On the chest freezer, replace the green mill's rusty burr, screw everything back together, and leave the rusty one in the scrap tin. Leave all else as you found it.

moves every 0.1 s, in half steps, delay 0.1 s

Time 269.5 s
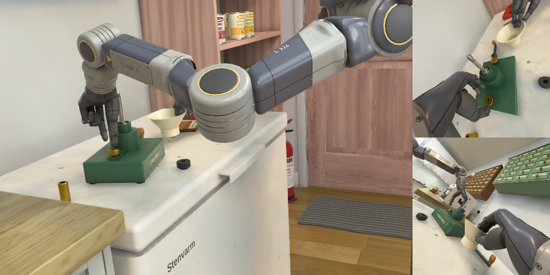C515 R482564557437558448455418464000t515541624i523557625m506556626r490541557l479540552e590523618 L447559489500600500543500410041t515480625i525421626m506427626r490460566l479461560e510529414

R473414435500514500500 L475504467498470500500i498506500
R473414435500512500500 L472506464500466500500
R476414436500512502500 L470508462500464500500
R476414438500514502500 L467510461500466500500
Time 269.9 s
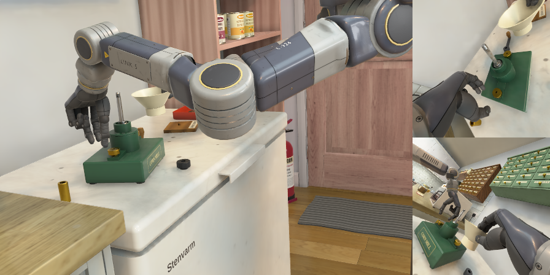C515 R475544542432558455452419468000t515541624i523557625m506556626r490542556l478541551e586528617 L441558482500600500562500422039t515480625i524426626m506427626r490460566l479461560e511528411

R476414436500514502500 L467508461500466502500
R475418434499514502500 L469508460500466502500
R470432429499516502500e401562424 L469508460500466500500
R466450424500514500500e396540421 L468508463498466500500
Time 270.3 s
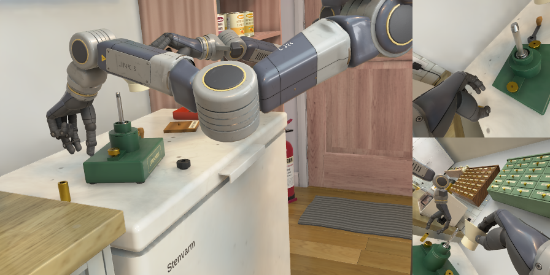C515 R469525528428558462449418473000t515541624i523557625m506556626r490542556l478541551e572545606 L433560474500600500581500441038t515480625i524426626m506427626r490460566l479461560e512528409

R470474431500510500500e418528428 L474506469498468500500
R479498448499508502500e450528440 L482506478500470500500
R490524469 L487514483500480500500
R499550488 L490526486e500504502
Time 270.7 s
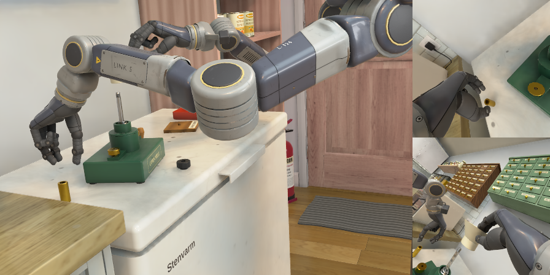C515 R463519515425558467447419477000t515541624i523557625m506556626r490542556l478541551e554552591 L427562467501600500592499460038t515480625i524427626m506427626r490460566l479461560e512527410

R501566498 L494522491499498502500
R502574501
R502570501 L502500501500500500500
R502558501m500490495r500501500l500501500
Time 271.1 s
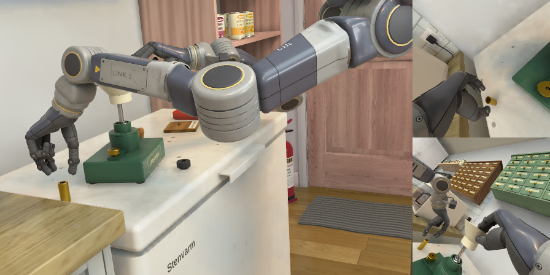C515 R462533512424557468447418478000t515541624i523557625m506556626r490542556l478541551e561562585 L425567465500600500594500466038t515480625i524427626m506427626r490460566l479461560e512528409

R502536501
R504512499
hold
hold
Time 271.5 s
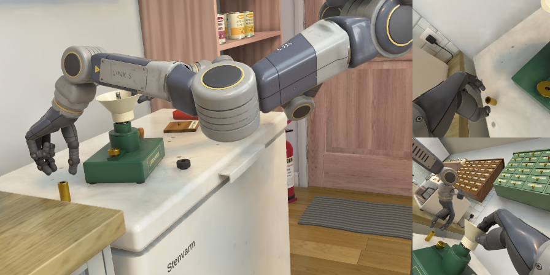C515 R462542512424557468447418478000t515541624i523557625m507556626r490543556l478542551e567567582 L425567465500600500594500466038t515480625i524427626m506427626r490460566l479461560e512528410

L504498499
hold
R502502500500502500500
R501506498
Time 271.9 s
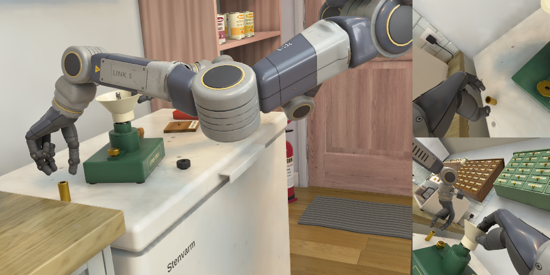C515 R462542512424557468447418478000t515541624i523557625m507556626r490543556l478542551e567567582 L425567465500600500594500466038t515480625i524427626m506427626r490460566l479461560e512528409

R501508498
R501510498
R501510498
R498508499
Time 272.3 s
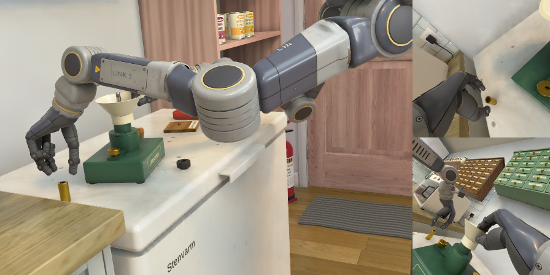C515 R461544512424557469447418478000t515541624i523557625m507555626r490543556l478542551e568569581 L425567465500600500594500466038t515480625i524427626m506427626r490460566l479461560e512528409

R498506499
R500506498
R502508500
R502510501
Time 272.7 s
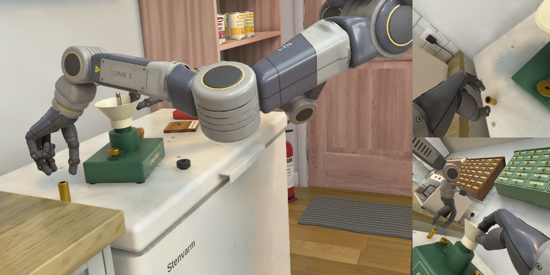C515 R461545511424557469447418478000t515541624i523556625m507555626r490543556l478542551e568569580 L425567465500600500594500466038t515480625i524427626m506427626r490460566l479461560e512528409

R502510501
R504508501
R504506501
Rm498490494
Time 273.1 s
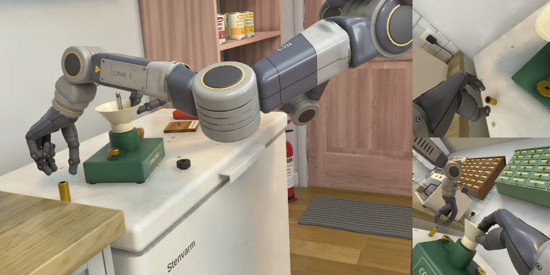C515 R461548511424557469447418478000t515541624i523556625m507555626r490543556l478542551e570570579 L425567465500600500594500466038t515480625i524427626m506427626r490460566l479461560e512528409

hold
hold
L500514500t500499500i500501500m500501500
L500532500t500494499i500504499m500504499r500500499l500500499
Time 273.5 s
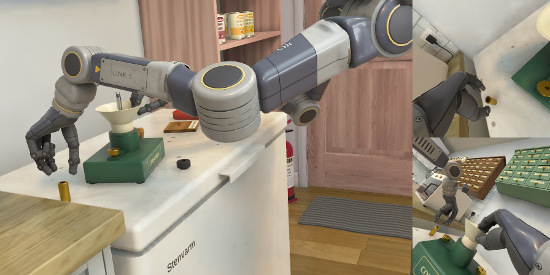C515 R461549511424557469447418478000t515541624i523556625m506555625r490543556l478542551e570571579 L425567465500600500594500466038t515480625i524427626m506427626r490460566l479461560e512528409

L502538501t500497500i500503500m500502500r500500501l501500500
L502534501t500495499i500503499m500503499r500500499
L502532500t500501500i500500501m500499500r500500501l500500501
L502528500i500499500
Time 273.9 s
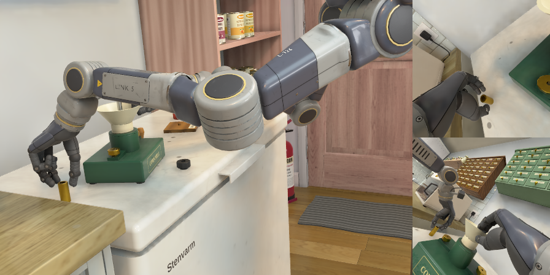C515 R461549511424558469447418478000t515541624i523556625m506555625r490543556l478542551e570571579 L425574465500600500594499466031t515476624i524430625m506430625r490460566l479461559e513532410

L502516501i500499500m500499500
L502504501
hold
hold
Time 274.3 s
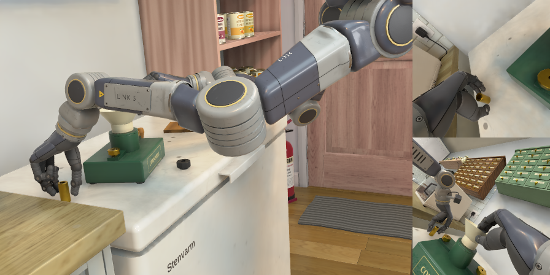C515 R461549511424557469447418478000t515541624i523556625m506555625r490543556l478542551e570571579 L425579465500600500594500466033t515477624i524429625m506429625r490460567l478461560e513534411

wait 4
Rt500516494 L502498501
hold
hold
hold
Rt500508498i500497499m500495498 L504498499t500496500i500504500m500504500
Rt501500500i500499500m500499500 L504500499
Rt500499500i500502500m500502500 Lt500496500i500504500m500504500
Rt500498500i500503500m500503500 Lt500497500i500504500m500504500
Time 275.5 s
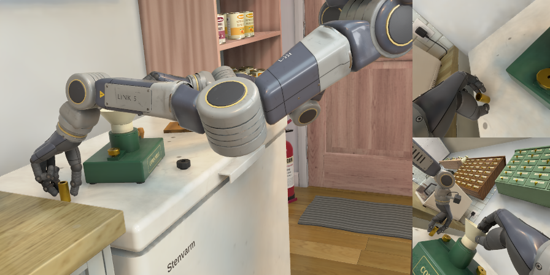C515 R461548511424557469447418478002t515539625i523557625m506556626r490543556l478542551e570571579 L425579465500600500594500466028t515474624i524432625m506432625r490460567l478461560e514534411

Rt500497500i500504500m500504500 Lt500497500i500504500m500504500
Rt500491499i500508500m500508500r500499502l500499501 Lt500497500i500504500m500504500
Rt500489499i500507500m500507500r500499504l501498505 Lt500497500i500504500m500504500
Rt500492499i500504500l500499503 Lt500497500i500504500m500505500
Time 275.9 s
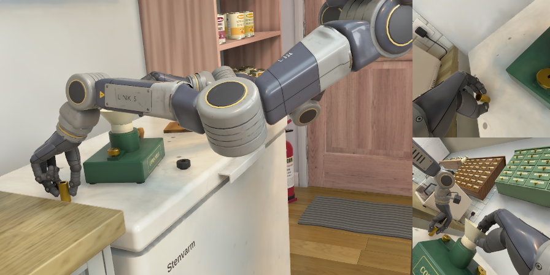C515 R461548511424557469447418478015t515533625i523563625m506562625r490542557l478541552e570571579 L425579465500600500594500466019t515471624i524437625m506437625r490460567l478461560e514534411

Rt500497500m500502500r500499506l501499505 Lt500497500i500505500m500505500
R504496501t500497500i500502500m500503500r500499505l501499504 Lt499501500i500505500m500499500
R516480506t500498500r500499505 Li500505500
R528462512r500500502l501499502e497480530 Lt500496499i499501499m500502499r500500499
